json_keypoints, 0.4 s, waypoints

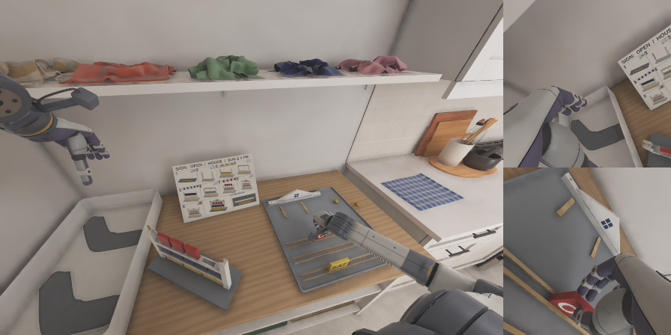R 445 -502 69, -3 -31 -95, 99 -11 0, 16, tips 15 31 125, 24 62 125, 6 62 125, -10 40 66, -21 39 60. L 592 200 510, 0 0 -100, -100 0 0, 96, tips 15 12 123, 21 -106 124, 4 -106 125, -13 -107 122, -28 -104 102. Base. Head -22 35. Camera 132 -32 745, 76 -30 -57, -37 -93 0
{"right": {"points": [448.9, -465.3, 182.8, 426.8, -500.2, 68.8, 462.5, -504.3, 68.8], "thumb": [15.4, 31.5, 124.8], "index": [23.7, 62.4, 125.4], "middle": [6.3, 62.5, 125.4], "ring": [-9.7, 40.0, 66.1], "little": [-21.1, 38.8, 59.9]}, "left": {"points": [591.9, 200.2, 630.2, 533.8, 200.1, 510.2, 649.8, 200.2, 510.1], "thumb": [15.1, 12.0, 123.1], "index": [21.1, -105.6, 124.2], "middle": [4.0, -106.2, 125.3], "ring": [-12.5, -106.9, 121.5], "little": [-28.1, -104.4, 102.2]}, "base": [0.0, 0.0, 0.000], "head": [-0.377, 0.612]}

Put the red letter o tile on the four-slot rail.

{"right": {"points": [448.9, -465.4, 170.3, 434.9, -501.6, 56.3, 454.8, -503.8, 56.3], "thumb": [15.4, 35.2, 124.9], "index": [23.8, 55.0, 125.5], "middle": [6.3, 55.1, 125.5], "ring": [-9.8, 40.0, 65.5], "little": [-20.8, 38.7, 59.9]}, "base": [0.0, 0.1, 0.000]}
